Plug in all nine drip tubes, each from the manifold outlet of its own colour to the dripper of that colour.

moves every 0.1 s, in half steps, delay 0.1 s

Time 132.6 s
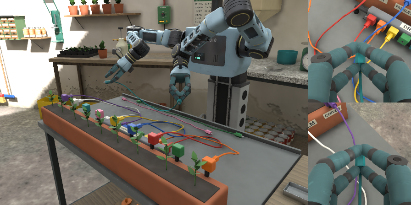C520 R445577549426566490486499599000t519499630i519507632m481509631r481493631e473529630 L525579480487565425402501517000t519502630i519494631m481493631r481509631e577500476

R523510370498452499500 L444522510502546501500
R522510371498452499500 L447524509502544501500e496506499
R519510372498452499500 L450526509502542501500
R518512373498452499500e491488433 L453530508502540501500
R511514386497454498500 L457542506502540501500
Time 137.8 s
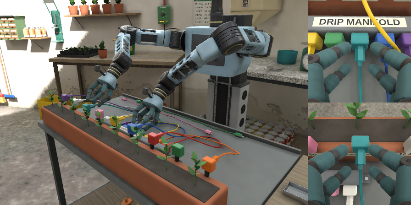C520 R437586495447567448430500571030t519476631i519522631m481524631r481476631e468528597 L487605473446566447430500571029t519524631i519478631m481476631r481524631e569524471

R535462534500510500500m500501500 L540442537500492500500m500499500r500501500
R533468533500520500500 L543426537500482500500r500499500e509450511
R531476536502528501500 L547412538500474500500r500499500
R531484551502536501500 L558418533498464499500
R530492569502542501500e502488504 L567436527498458499500
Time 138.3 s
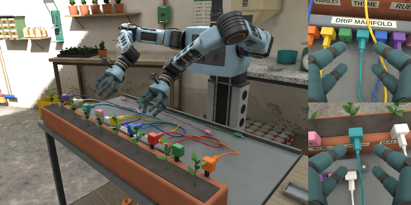C520 R444579503440567456441499581036t519474631i519526631m481527631r481473631e468525602 L496590481453565441422499562035t519526631i519474631m481473631r481527631e572513472

R529500591500546500500e501494520 L572460519498456499500
R528504607499548502500e502496526 L574478513498458499500
R528510617500550503500 L578490508498458499500
R527510622502550501500 L581498506498456499500
R526512623502550501500 L583502504500454500500
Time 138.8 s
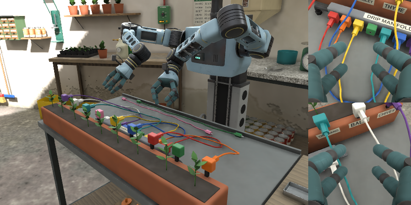C520 R450580525428566478471500596036t519474631i519526631m481527631r481473631e468525608 L512585484472565429407500536036t519526631i519474631m481473631r481526631e572510474

R528512624502550501500 L584504505500454500500
R527514626502550501500 L585504503498454499500
R528512624502552501500 L585504503498454499500e497498505
R525512625502552501500 L585504503498454499500e499482512
R525512622502552501500 L585504503498454499500e499472519
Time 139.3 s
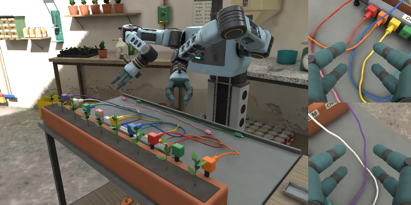C520 R455582549424565501502500600036t519474631i519526631m481527631r481473631e469527616 L528585484493565424400499508036t519526631i519474631m481473631r481526631e572511474

R518514617503550500500 L585504503500454497500e502470518
R511514610503550500500 L584504502501454498500e504482508
R505514601502550501500 L579506502500456500500e506494499
R502518594502550501500e512508535 L572512501500456500500e503496500
R509528589502550501500e510498524 L563522500498456499500e495498507
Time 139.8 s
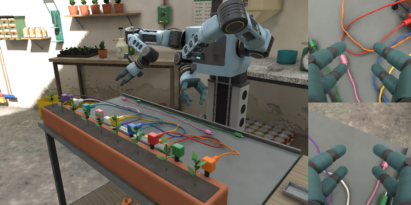C520 R457585573429565527536500593036t519474631i519526631m481527631r481473631e471531626 L545586485517565426403499477036t519526631i519474631m481473631r481526631e572506476

R518542583502548501500e506492512 L553534498500456497500e489510505
R522560566502546501500e497498491 L535554495500458500500e480530501
R523572548502542501500 L520570492500462500500
R516574523502536501500 L507574490500466500500
R507566507500530500500 L499566492500474500500
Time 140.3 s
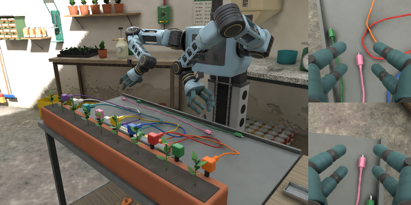C520 R461598588442564550566500575036t519474631i519526631m481527631r481473631e471532626 L553598484540564435415500448036t519526631i519474631m481473631r481526631e569512476

R503544500500520500500 L499544494500484500500
hold
hold
hold
hold
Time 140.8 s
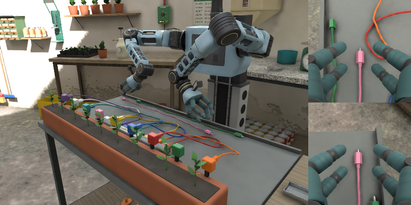C520 R461603588447564555572500569036t519474631i519526631m481527631r481473631e469534622 L553603483545564437419500442036t519526631i519474631m481473631r481526631e567516476

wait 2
R495512504t500505500i500496500m500496500r500505500 L503512495t500496500i500505500m500505500r500495500
R489526509500498500500 L507526490502500501500
R484538513t500505500i500496500m500496500 L509540487t500496500i500505500r500495500
R482542512t500505500i500496500m500496500r500504500 L510544485t500496500i500505500m500504500r500495500
R487542508498498499500t500505500i500496500m500496500r500504500 L508542489t500496500i500505500m500504500r500495500
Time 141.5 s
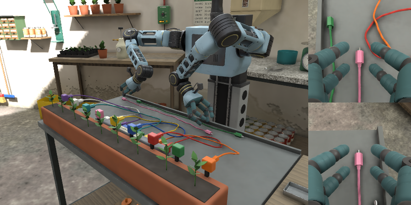C520 R459608589446564555572500570027t519479631i519522631m481523631r481478631e470535623 L554608482545564438419500442026t519522631i519479631m481478631r481521631e566519475

R493538507t500505500i500496500m500496500r500504500 L506538492t500496500i500505500m500504500r500495500
R498528503t500505500i500496500m500496500r500504500 L505528496t500496500i500505500m500504500r500495500
R500518503t500505500i500496500m500496500r500504500 L504520498t500496500i500505500m500504500r500495500
Rt500505500i500496500m500496500r500504500 Lt500496500i500505500m500504500r500495500
R503502500t500505500i500496500m500496500r500504500 Lt500496500i500505500m500504500r500495500
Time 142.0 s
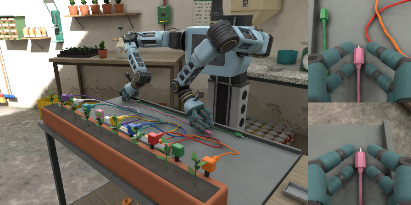C520 R457615590446565554571500570013t519487631i519516631m481517631r481484631e469537622 L554615480545564438419500442013t519515631i519486631m481484631r481514631e565523476

Rt500505500i500496500m500496500r500504500 Lt500496500i500505500m500504500r500495500
Rt500505500i500496500m500496500r500505500 Lt500496500i500505500m500504500r500495500
Rt500505500i500496500m500496500r500505500 Lt500496500i500505500m500504500r500495500
Rt500503500i500496500m500496500r500505500 Lt500496500i500505500m500504500r500495500
Ri500496501m500496501r500505500 Lt500496500i500504500m500499500r500498500
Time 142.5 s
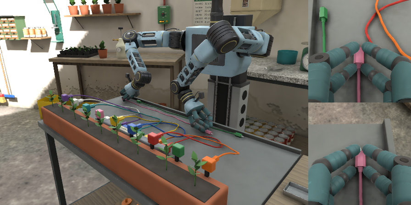C520 R457615590446565554571500570000t519495631i519511631m481512631r481487631e469537622 L554615480544565438419500442000t519509631i519493631m481489631r481509631e565523476

Ri500496501m500496501r500506500 Lt500496500i500505500m500499500r500500499
Ri500495500m500495500r500506499 Lt500495500i500506500r500500499
Ri500497499m500498499 Lt500494500
Rt500511495i500484492m500484492r500517492 Lt500493499
Rt500524485i500467477m500467477r500535477 Lt500494496i500511494m500507497r500493497
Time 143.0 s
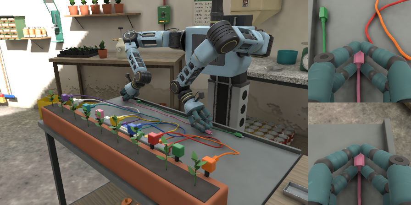C520 R457615590446565554571501570000t519495632i519508632m481509632r481490632e469537622 L555615480544565438419500442000t519507633i519494633m481488631r481509631e565523475

Rt500533474i500456458m500455458r500546457 Lt500493495i500511493m500510496r500491496
Rt500534471i500454452m500453452r500548451 Lt500487493i500522488m500517493r500483493
Rt500533472 Lt500474484i500539471m500535478r500466477
Lt500464472i500549449m500547457r500455456
Rt500532473 Lt500464470i500549445m500547453r500454452
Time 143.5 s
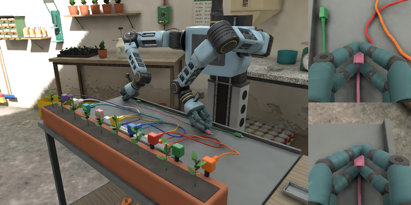C520 R457615590446565554571500570000t519498629i519507631m481507631r481491631e469537622 L554615480545565438419500442000t519505631i519496632m481490631r481507631e565523475

hold
Lm500547454
Lt500465472
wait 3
R505478503501496498500 L503476502500504503500
R508456503501492498500 L504454505499506504500
R509434501500488500500 L504432508501510506500
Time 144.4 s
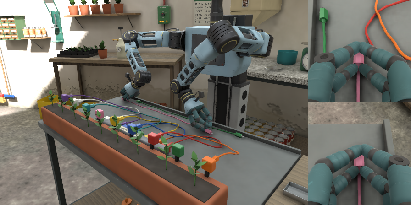C520 R457612590446565553570500572000t519498629i519507631m481507631r481491631e470536624 L554612480543565437418499443000t519504630i519496632m481490631r481507631e566521475

R509426497502486501500e512476532 L503428507500512507500
R501430481502480501500 L492430501500518510500
R495436462502470501500 L478438497501526513500
R486444444502460501500 L462446491501534516500
R481450433500454500500 L452452488501540520500
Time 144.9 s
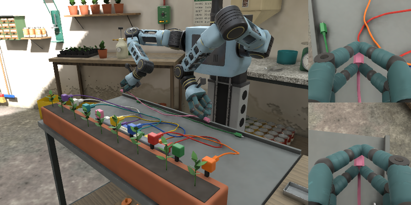C520 R457600586439565545559500581000t519498629i519507631m481507631r481491631e472533628 L552599481530568433412494454000t519504630i519496632m481490631r481507631e571511474

R477452425500452500500 L446454487501542523500
R476452422499450502500 L444454486501544523500
R482454421499450502500 L443456487501542523500
R486458419499448502500 L442458489501542523500
R496464419499450502500 L434462493501542523500
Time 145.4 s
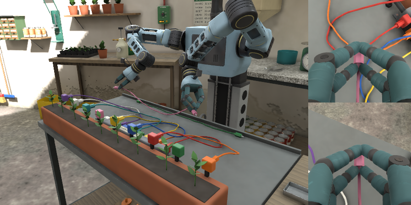C520 R452589568426565519524500597000t519498629i519507631m481507631r481491631e472528627 L538589478496571430404479484000t519504630i519496632m481490631r481507631e580501473

R506472419499450502500 L427468496503542524500
R521480414500452500500 L413474503503544524500e517488497
R533486411500450500500e491490467 L402480507503544524500
R545494407500450500500 L392484515503544524500
R555500404498450499500 L384488519503546524500
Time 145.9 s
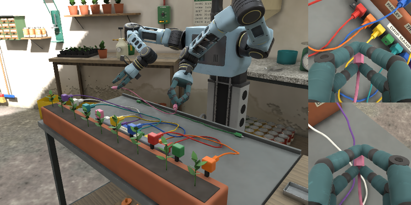C520 R455585550424565492489499599000t519498629i519507631m481507631r481491631e470525621 L518584479464569438408463513000t519504630i519496632m481490631r481507631e583499472

R559504402498450499500 L380490521503546524500
R561504399498448499500 L377492522502546526500e477524498
R563504400498448499500 L377494522502546526500e474528499
R563504400498448499500 L377494522502546526500e472532498
R560508400498448499500 L376494521503546524500e472540495
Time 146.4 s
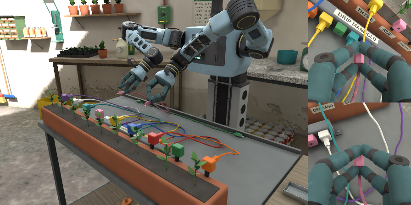C520 R467586528432565466455499589000t519498629i519507631m481507631r481491631e468523609 L492582484435562455424449540000t519504630i519496632m481490631r481507631e578504472

R554516398498450499500 L376496516503544524500e471548492
R539536403498456499500 L386504506502538521500e470554494
R520556412498466499500 L401514492503530517500e469558495
R498578430500478500500 L422524480502520511500e473556496
R483588447500488500500 L442528472e480556493
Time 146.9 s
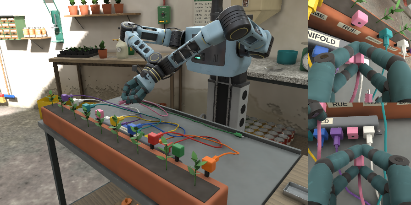C520 R473592510444565449432499574000t519498629i519507631m481507631r481491631e468524598 L470582485420553473442440555000t519504630i519496632m481490631r481507631e573511472

R477584462 L460528470e488556489
R478570475 L474524474
R486546485 L485516482
hold
hold
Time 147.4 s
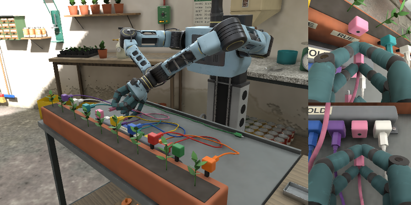C520 R469607502445565447430499571000t519498629i519507631m481507631r481491631e468532590 L462587480418552476445439557000t519504630i519496632m481490631r481507631e570521471

hold
hold
hold
R493496493 L496500492502500501500
R483494486497500500500 L489502485
R479494481 L483502479
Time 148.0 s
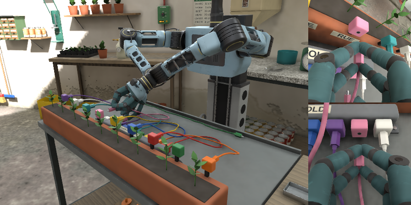C520 R468607502445565447430499571000t519498629i519507631m481507631r481491631e468532590 L461587480418552476445438556000t519504630i519496632m481490631r481507631e570522471

R480496479 L480500479
R482498480 L482498480
R484498481 L484498484
R484500481e503496485 L485500482e494520501
R484502481500500500500 L483502483e492526501
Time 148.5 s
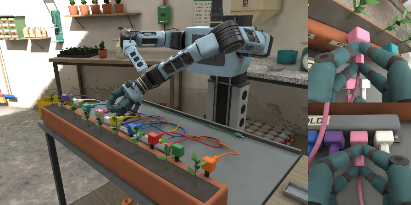C520 R464607498446564446430500571000t519498629i519507631m481507631r481491631e469532588 L457588476418552477445438556000t519504630i519496632m481490631r481507631e568524472

R482502480 L480502479e491526503
R479504478 L477502477e487520508
R476506476 L476504476e486510512
R474506474 L474506474
R478506480 L475504473
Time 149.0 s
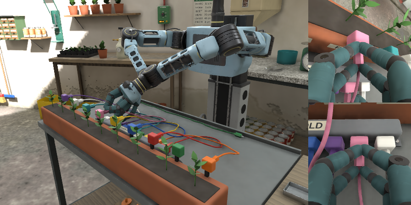C520 R462607496446565446430500571000t519498629i519507631m481507631r481491631e469532586 L455588475418553478445438556000t519504630i519496632m481490631r481507631e567526473

R479506481 L478504475
R485504487 L489502485
R495502494 L496502492
R502500501 L504500498
R505498506 L510498502
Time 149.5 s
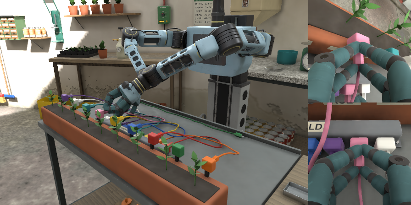C520 R462607496446565447430500571000t519498629i519507631m481507631r481491631e469532586 L455588474418553477445438556000t519504630i519496632m481490631r481507631e567526472

R505498506
R507498505 L508496503
hold
hold
hold
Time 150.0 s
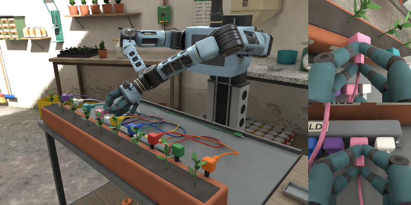C520 R462607496446564446430500571000t519498629i519507631m481507631r481491631e469532587 L456588474418552477445438556000t519504630i519496632m481490631r481507631e568526471

hold
L505498503
L507498505
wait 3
R503498502t500528477i500457458m500457459r500544458 L505498503t500469476i500546453m500544460r500457459
R502498501t500510492i500476482m500476483r500526482 L503498502t500488491i500526479m500525483r500476483
Rt500485501i500507498m500507498r500495498 Lt500513500i500492497m500496498r500507498
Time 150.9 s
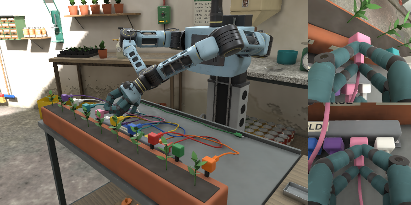C520 R462607496445564446430500571000t519498629i519507631m481507631r481491631e469532587 L456588474418552476445438556000t519504630i519496632m481490631r481507631e569526471

R505496503t500477502i500520501m500519501r500483500 L508496503t500521501i500478499m500484500r500519500
R517484517i500520502m500521501r500480500 L525486510t500519502m500481501r500522501
R529468528m500516501r500485501 L541474514r500516501
R538452536500502500500m500506500r500494500 L548468522500498500500m500494501r500506501
R540438537500504500500r500499500 L545466526501496498500e524464490
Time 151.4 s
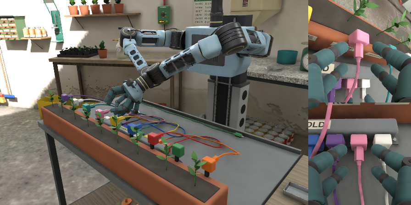C520 R465604499446564446430500571033t519475631i519524631m481527631r481473631e468531589 L460586476418552476445438556034t519526631i519476631m481473631r481527631e571524469

R541420543500510500500m500499500r500501500e502456526 L539468532502492497500m500501500e510462502
R541408550500518500500 L536470535502486494500
R535416561502528501500 L557480530501476491500
R528438571502536501500 L586488521502468487500
R520464573502542501500 L612496507504460483500e524464497
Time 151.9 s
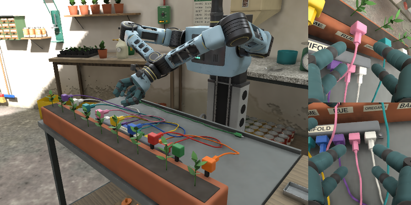C520 R473587511439564454440501580035t519474631i519526631m481526631r481474631e469522596 L471580482423555467436440548036t519526631i519474631m481473631r481527631e575515468

R515482574502546501500 L627502496505456482500e529462496
R510492573502548501500 L633508491504452481500e528468495
R509498575502548501500 L636510487504452481500e528472495
R508502576502550501500 L637510488502452480500e526476494
R508502579502550501500 L637508488505452479500e529476493
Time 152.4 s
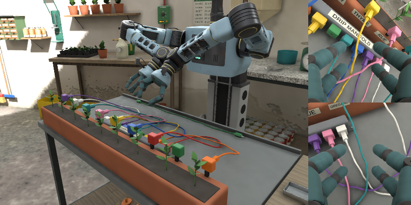C520 R475585527427564476469500595036t519474631i519526631m481526631r481474631e469522594 L498581480444565448418448523036t519526631i519474631m481473631r481527631e581508467

R508502579500552500500e502500487 L637508488505452479500
R508502579500550500500e508482486 L636508487505450479500
R507502578502552501500e510470482 L637508486503450478500
R508500576502550501500e514460483 L637510486503450478500
R507502578502552501500e515460486 L638510487505450479500
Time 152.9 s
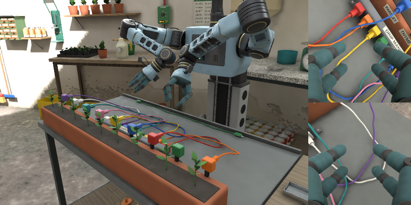C520 R476585542424564500501501600036t519474631i519526631m481526631r481474631e470520592 L524583477471572437409458494036t519526631i519474631m481473631r481527631e587505465

R507502578503552500500e515458493 L637510488504452481500
R506502579503552500500e508472503 L637508488504452481500
R504500578502552501500e506478509 L636508487505452479500
R505502577502552501500e504482512 L636508487505450479500
R505504574500552500500e501490520 L634510486505450479500
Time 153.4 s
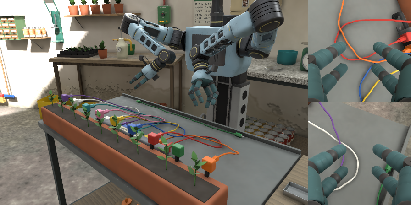C520 R477586558428564527535500594036t519474631i519526631m481526631r481474631e472513592 L553585474502576435412471463036t519526631i519474631m481473631r481527631e595505461

R505506567500550500500 L624514486503450478500
R503510558500548500500 L611516487505452479500
R501516547502546501500 L586522492504452481500
R499520536503544500500 L563526493504454481500
R499526526502546501500 L539532493504456481500
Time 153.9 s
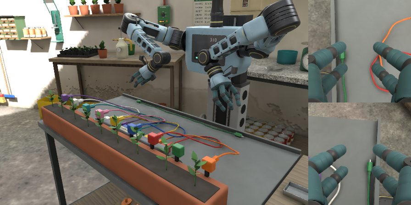C520 R478588572443564552567500574036t519474631i519526631m481526631r481474631e471514597 L578589471536575445428485432036t519526631i519474631m481473631r481527631e605509456

R498532520500548500500 L523536494504456481500
R498538510500548500500 L509540494503456482500
R497542505500548500500 L501542496504454483500
R496544499500548500500 L495544497504454483500
R495544497500548500500 L493546495504454483500
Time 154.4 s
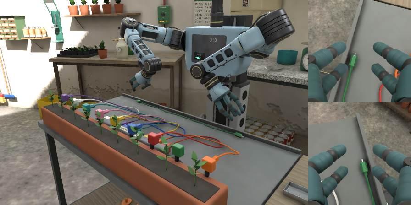C520 R478596575465564568589500546036t519474631i519526631m481526631r481474631e469521595 L580597470562570463453495412036t519526631i519474631m481473631r481527631e599516455

R498538496500542500500 L495540497503460485500
R498532499500534500500 L495534497504468488500
R500520500499522502500 L498520499503480492500
hold
hold
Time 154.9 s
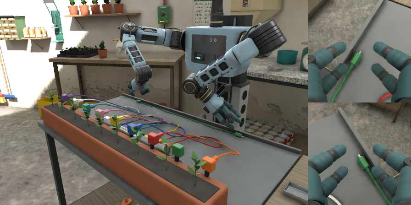C520 R477602574481564575597500525036t519474631i519526631m481526631r481474631e468525594 L579603470574564479473501404036t519526631i519474631m481473631r481527631e595523454

hold
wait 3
L500500503
hold
hold
hold
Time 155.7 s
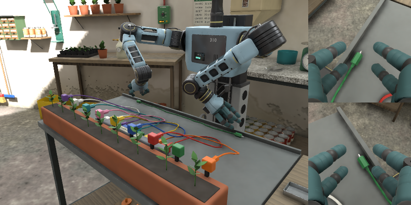C520 R478602574481564575597500525036t519474631i519526631m481526631r481474631e468525594 L579603470574564479473501404036t519526631i519474631m481473631r481527631e595523454

R498520510498500499500 L509518497
R493538517 L516536494497498500500
R492550521 L520548492
R493550517 L517548493
R495542511 L511542495
R494534501 L503534495
